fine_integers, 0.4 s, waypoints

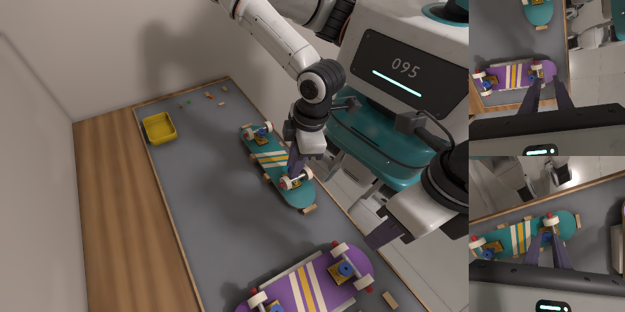R 310 -57 91, 1 0 -100, 55 84 0, 23. L 345 173 183, 0 0 -100, -99 14 0, 30. Base. Camera 621 144 588, -33 -51 -79, -82 57 -2
31017,-5736,9094,9000,30037,6,2327,34468,17278,18340,-20633,23680,-15,2966,0,0,0

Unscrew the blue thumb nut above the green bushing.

31022,-5753,9077,-3762,31134,-86,30,34471,17274,18344,-20632,23680,-15,2966,-23,-1,1
